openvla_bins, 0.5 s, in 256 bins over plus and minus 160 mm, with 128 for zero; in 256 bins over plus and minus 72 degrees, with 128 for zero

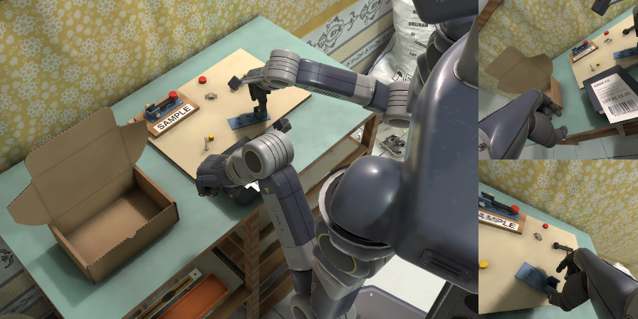R 47 -144 1396, 1 64 77, -31 -73 61, 24, tips 15 20 124, 16 74 125, 6 44 74, -10 41 66, -21 40 59. L -33 67 1123, 3 63 77, 84 40 -36, 10, tips 15 -29 124, 16 -65 126, 6 -43 74, -10 -40 66, -21 -39 60. Base. Camera 1056, -3 -63 -77

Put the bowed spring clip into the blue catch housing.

121 122 129 128 129 129 49 128 131 128 127 125 128 128 128 128 128 128 128 128 128 128 128 128 128 128 128 128 28 128 128 128 128 128 128 128 128 128 128 128 128 128 128 128 128 128 128
